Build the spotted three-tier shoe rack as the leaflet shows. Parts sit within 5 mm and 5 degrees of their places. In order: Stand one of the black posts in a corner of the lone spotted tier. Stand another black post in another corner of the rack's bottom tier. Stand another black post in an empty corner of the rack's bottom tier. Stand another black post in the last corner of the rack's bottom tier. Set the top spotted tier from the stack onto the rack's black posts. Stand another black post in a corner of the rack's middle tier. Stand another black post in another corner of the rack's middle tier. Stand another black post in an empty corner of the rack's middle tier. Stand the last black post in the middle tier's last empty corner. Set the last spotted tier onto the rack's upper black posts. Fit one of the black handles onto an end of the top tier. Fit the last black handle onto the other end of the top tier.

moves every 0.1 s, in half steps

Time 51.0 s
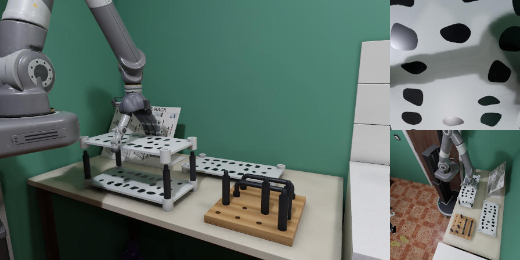C511 R447558482500600500550500587152t500396669i530601671m500601671r470601671e405405449

R499514502
R499520504
R499524502
R501522498
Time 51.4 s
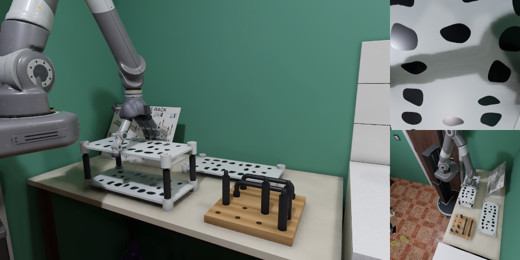C511 R447563482500600499549501587152t500396669i530601671m500601671r470601671e407407454

R501518498t500514507i500493503r500491504
R500512500t500506503i500497501m500496502r500496502
R500506500t500499500i500501500m500501500r500501500
Rt500498499i500502499m500502499r500502499
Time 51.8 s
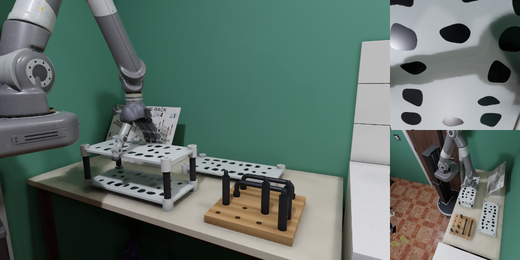C511 R447566482500600499549501587152t500394668i530602670m500602671r470602671e409409457

Rt500498498i500503498m500503498r500503498
Rt500497497i500504496m500504496r500504496
Rt500492493i500508494m500508494r500508494
Rt500493494
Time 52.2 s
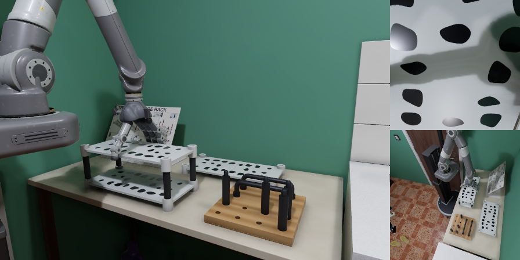C511 R447566482500600499549501587152t500389663i530608666m500608666r470608666e409409457

Rt500495496i500505497m500505497r500506497
R500498500i500503498m500503498r500503498
R500488500
R500474500
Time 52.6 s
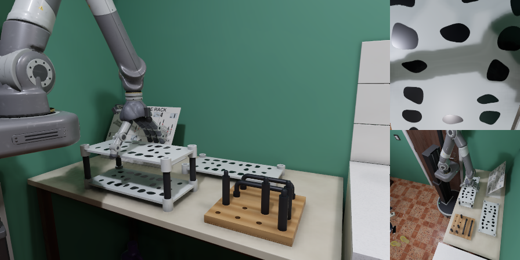C511 R447564482500600499549501587152t500386661i530612663m500612663r470612663e408408456

R500456500
R500440500
R500446500
R500464500
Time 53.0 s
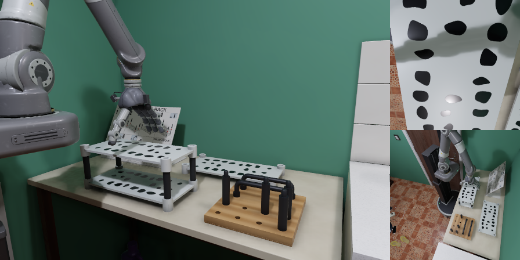C511 R447552482500600500549500587152t500386661i530612663m500612663r470612663e402404445

R501482503
hold
hold
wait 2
Rt500502502i500502499m500498502r500502499
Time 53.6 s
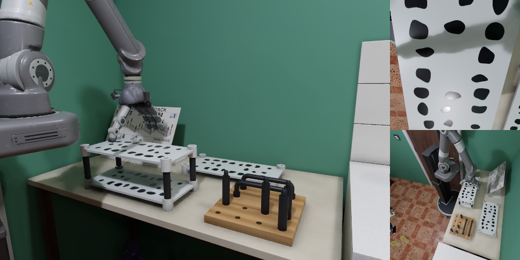C511 R447551482500600499549501587152t500386661i530612663m500612663r470612663e402403443

Rt500509507i500506498m500491507r500506498
Rt500517512i500506498m500484512r500509496
Rt500519513i500508496m500481512r500508496
Ri500503499m500486509
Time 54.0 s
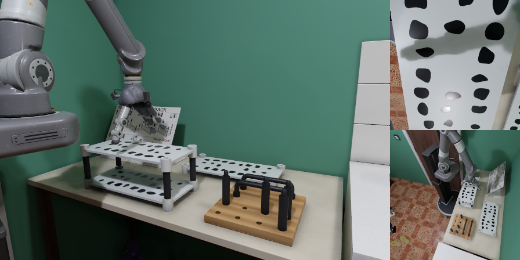C511 R447551482500600499549501587152t500401672i530621659m500596675r470623658e402403443

Ri500503499r500503498
Ri500503498
hold
R501500498t500505501m500496500
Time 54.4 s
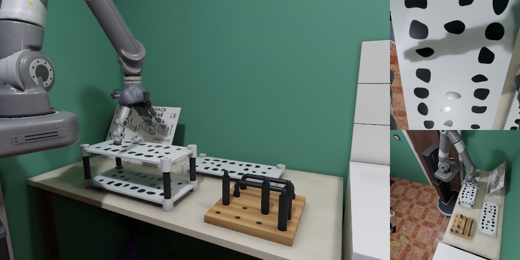C511 R447551482500600499549501587152t500407676i530625657m500591678r470625657e402403443

R506496494500502500500t500512500m500488500
R513490488502506501500t500512500
R530490477506512502500t500510499m500490499
R547492464508520503500t500508499m500490499
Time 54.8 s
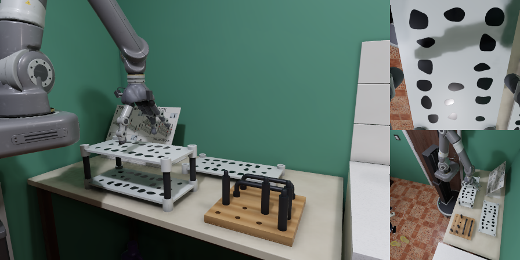C511 R452549478499600502555499584132t500421676i530625657m500576678r470625657e402403441

R559494455508526503500t500507500m500489500
R559496453510526501500t500506500m500488500
R559498453510528501500t500507500m500488500
R559498455510528501500t500507500m500488500
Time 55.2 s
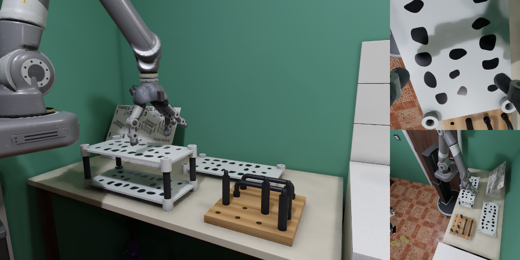C511 R465548468498600510572494570109t500429676i530625657m500561678r470625657e407403439

R558500457510528501500t500508500m500488500
R553500458510528501500t500508500m500488500
R551498459511528500500t500509500m500488500
R550498461511528500500t500509500m500488500
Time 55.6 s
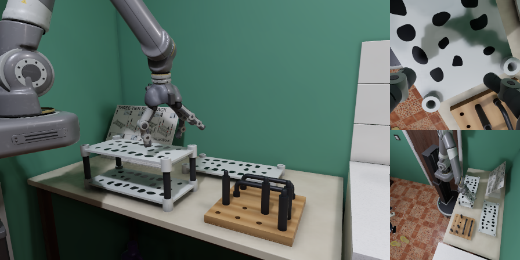C511 R477548459501598518585490552086t500437676i530625657m500547678r470625657e413404439

R548500460511528500500t500510500m500488500e526508505
R550500463511528500500t500510500m500488500
R544498465513528500500t500509500m500488500
R543498464513528498500t500510500m500495500
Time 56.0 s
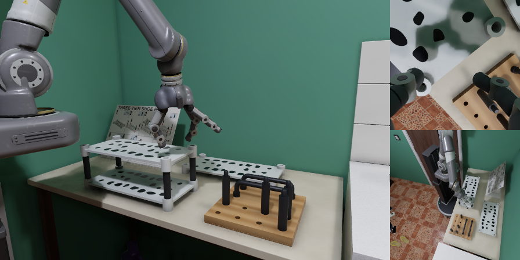C511 R487548451505596527594486531061t500448676i530625657m500533678r470625657e419406439

R543500464513526498500t500511500m500495500
R543502464511526498500t500512499m500497500
R540502465511528498500t500512499m500497500
R537502467513528498500t500512500
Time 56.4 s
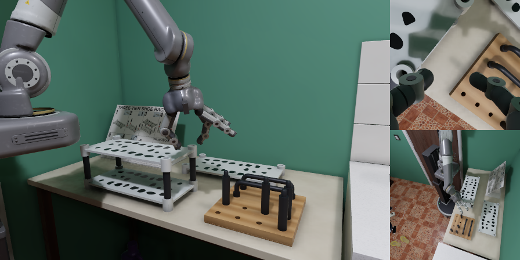C511 R497548443513593534598483509044t500461676i530625657m500529678r470625657e426408437

R537502467513526498500t500502500m500495499r500499501
R538502465513526498500t500507498i500497503m500486496r500496503
R536504464513528498500t500505500i500499500m500501500r500500499
R534506465514528497500t500507499i500499501m500496499r500499501
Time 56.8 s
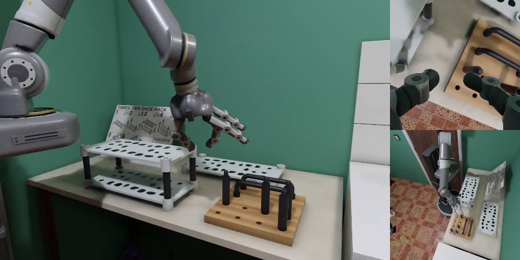C511 R505549435521589540598483486031t500468675i530623659m500523677r470623658e433411435

R534506465514526497500t500502501i500502498m500507502r500503498
R534506463514526497500
R536508464514528497500
R534510463514526497500i500503498
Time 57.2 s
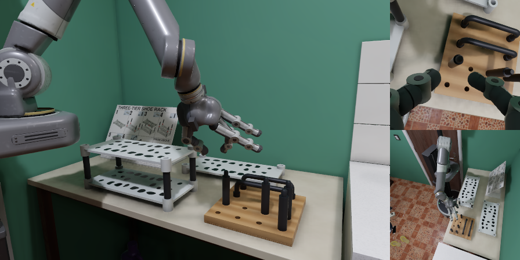C511 R514551427532584544592484465035t500469676i530622659m500528678r470625657e440414431

R535512462514526497500
R536512460515528495500i500502498m500501500e538524488
R535514462515526495500
R535516462514526497500
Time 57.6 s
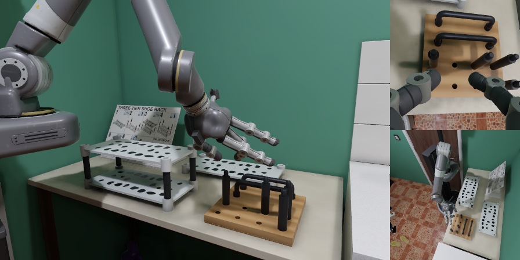C511 R522554419543578546583486445036t500469676i530625657m500528678r470624657e449420428

R536518460514526497500
R539520457515526495500
R539522457515528495500
R539524457515528495500
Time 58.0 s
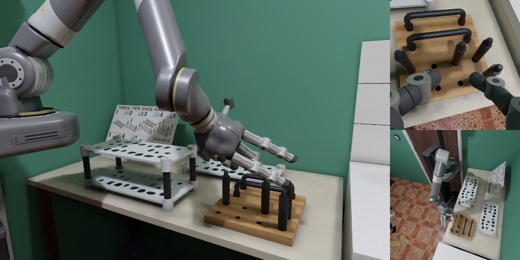C511 R531558409555571544569491428036t500469676i530625657m500529678r470624657e458427423

R542526455515526495500
R544530454515526495500
R545532457514524497500
R544532465512522496500
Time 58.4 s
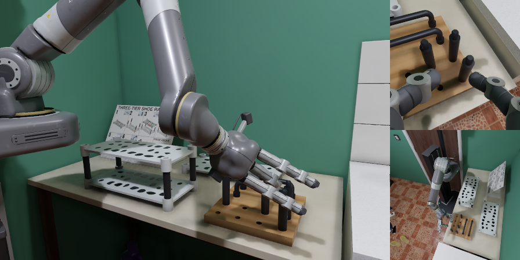C511 R541565399565565541554499416036t500469676i530625657m500529678r470624657e467436418

R533528478508516496500
R520520490503508497500
R511510500
hold
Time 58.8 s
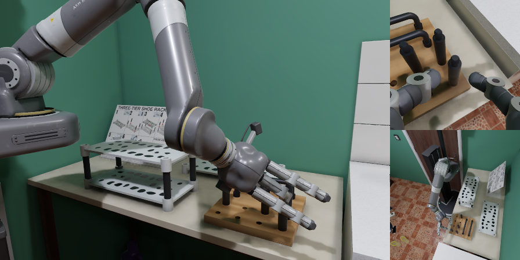C511 R545569397568562539550500413036t500469676i530625657m500529678r470624657e471442416

hold
hold
R507508505
R518518509500502500500
R526530516
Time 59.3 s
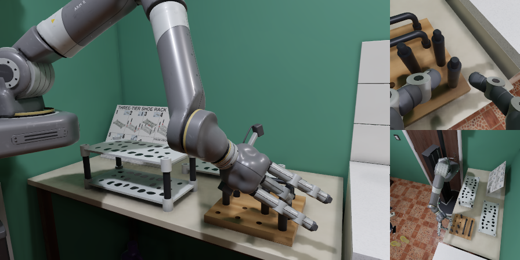C511 R547570398568562538549500413036t500469676i530625657m500529678r470624657e472444417

R529536519t500505500m500496500
R526530516t500512500m500488500
R519520511t500505499i500498502m500492498r500499501
R509510505t500503500i500499500m500498500r500500499
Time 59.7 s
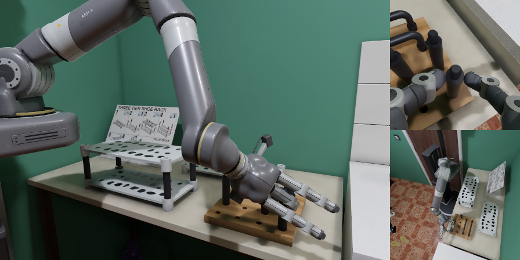C511 R553577401568562538549500413021t500476676i530625657m500521678r470624657e476450418

Rt500502500m500498500
Rt500510497i500497502m500487496r500499501
Rt500517494i500495504m500475490r500497502
R500500500t500520491i500494505m500471486r500494504
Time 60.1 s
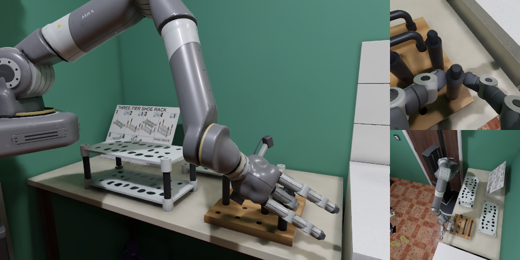C511 R553577401568562538549500413017t500478676i530622659m500519677r470620661e476451418

Rt500517493i500492506m500473488r500492506
R500498500i500492506m500475489r500492506
R500490500t500515494i500492505r500492505
R500480500i500492505m500476490r500492505
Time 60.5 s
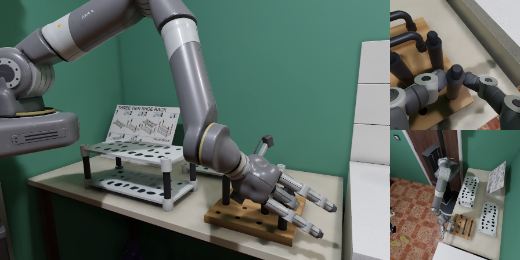C511 R553577401568562538549500413016t500479675i530612666m500519677r470610668e476450419

R500470500i500492505r500492505
R497462503t500515495i500493504r500492505
R485452512499496502500i500493504r500493504
R471444521500490500500t500514495i500494504m500477490
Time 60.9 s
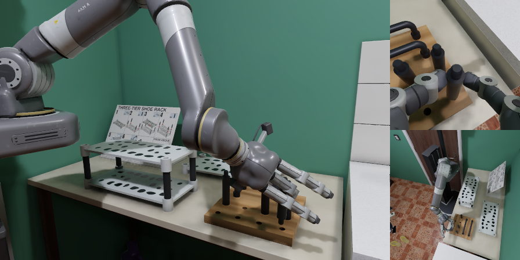C511 R552568402568563539550500413016t500479675i530603672m500519677r470601674e472443420

R451440536500484500500i500495503
R436442547500478500500i500494503m500478491r500498501
R428446557502474501500
R425450560502472501500t500513495
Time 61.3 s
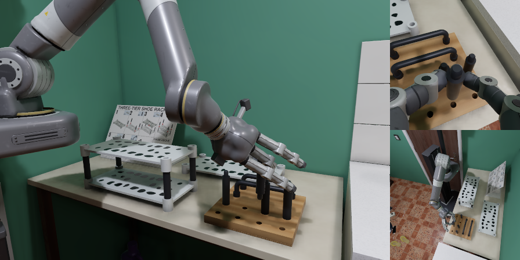C511 R539555412562562548562500421016t500479675i530596675m500519677r470598675e461430421

R423456561500472500500i500498501r500499500
R422458563501470503500m500479491
R423462566501470503500r500499500
R423464566502468501500r500498501
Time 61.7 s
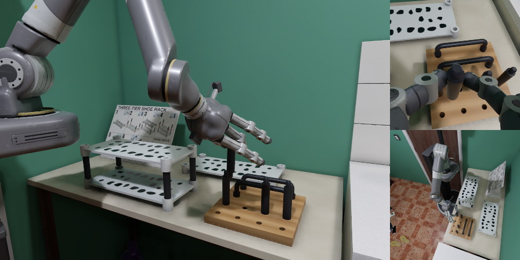C511 R522546426550563559577500436016t500479675i530595676m500519677r470597676e449419422

R423466568502466501500
R423470568502466501500
R423472568502466501500
R422474570499466502500
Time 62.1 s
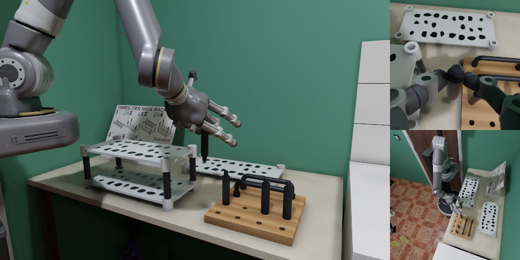C511 R506540440537562569589499454016t500479675i530594676m500519677r470595676e438412423

R423476572499466502500
R423478572502464501500
R423480572502464501500
R423482572501464503500
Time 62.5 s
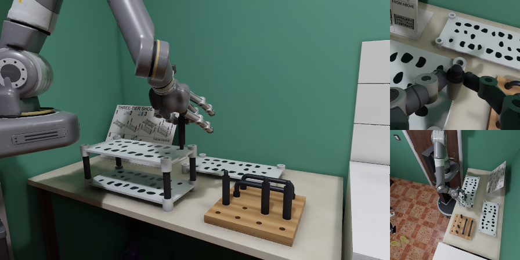C511 R487534458515563576598499481016t500479675i530594676m500519677r470595677e427407425

R422484574499462502500
R422486574500462500500
R422488574502464501500
R422490574502464501500
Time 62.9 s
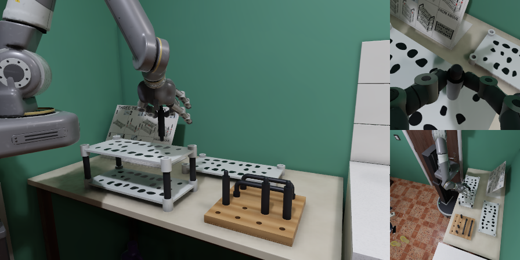C511 R471531472496563578600500505016t500479675i530594676m500519677r470595677e420405427

R424492575502464501500
R422496574499464502500
R422496574499466502500
R422496574502466501500
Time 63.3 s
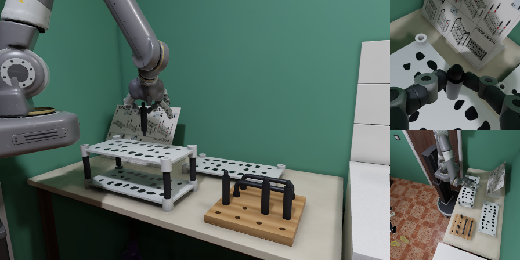C511 R451530491473563573594500535016t500479675i530594676m500519677r470595677e416404431

R421498573502466501500
R423502572502466501500
R423504572502466501500
R422506570500468500500
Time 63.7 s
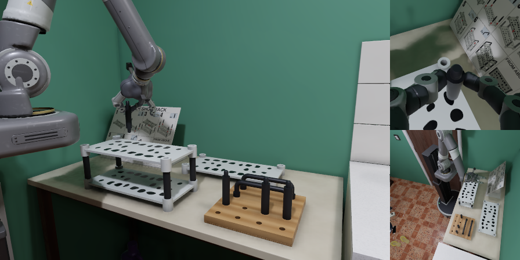C511 R433530508454562563581500559016t500479675i530594676m500519677r470595677e416405437

R428508564500472500500
R438510554502478501500
R459512538502484501500
R475512521502490501500
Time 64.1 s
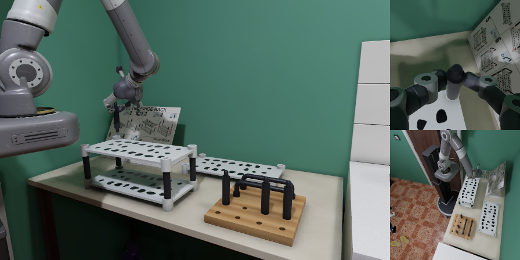C511 R419532519443563554569500573016t500479675i530594676m500519677r470595677e418407445

R488508509
R497502501500500500500
hold
hold
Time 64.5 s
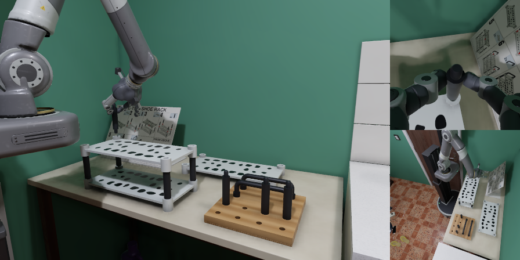C511 R417533521442562553568500574016t500479675i530594676m500519677r470595677e419408446

R501508498504500501500
R501516496508500501500
R503522499
R503526499
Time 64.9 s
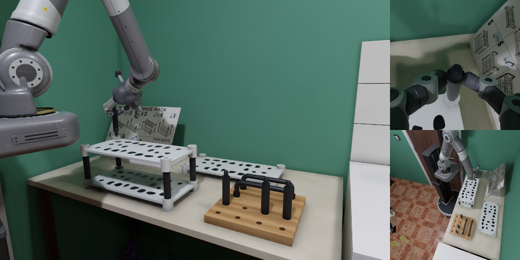C511 R418536520442560555568498574016t500479675i530594676m500519677r470595677e422409448

R500526500
R500520500t500510497m500484494
R500512500t500503499m500494498
R500506500t500499500m500501500
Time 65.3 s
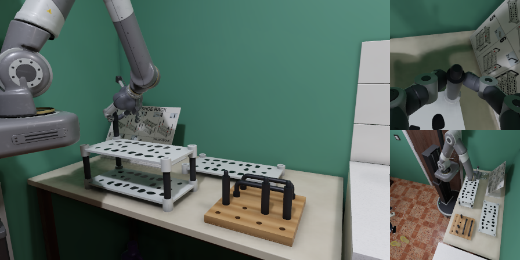C511 R418541520442560555568498574017t500479676i530594676m500519678r470595677e425411451

Rt500498500m500502500
Rt500497500m500503500
Rt500496500m500504500
Rt500493500i500514493m500506500r500515492
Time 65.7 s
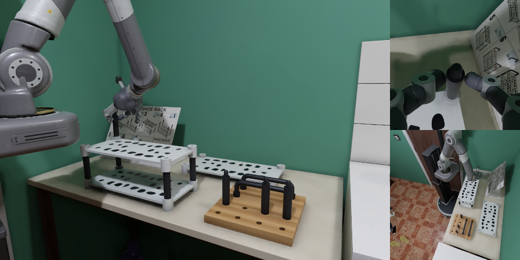C511 R418541520442560555568498574025t500475676i530595676m500524678r470595676e426412451

Ri500517491r500522487
Ri500517490m500504500r500522486
R501496496i500516489r500514490
R507488492i500514490r500509493
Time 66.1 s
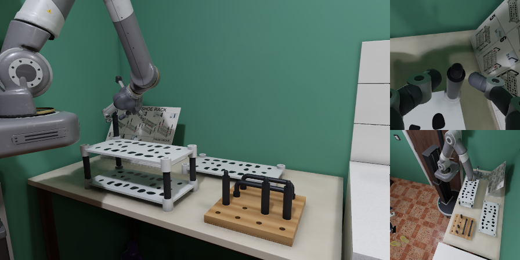C511 R418541520442560555568498574035t500470676i530615665m500528678r470619662e425411451

R519482483500502500500r500505495
R537482469500506500500i500504496r500503497
R553486453499510502500i500502498r500504496
R566496441497516501500i500504497r500503497
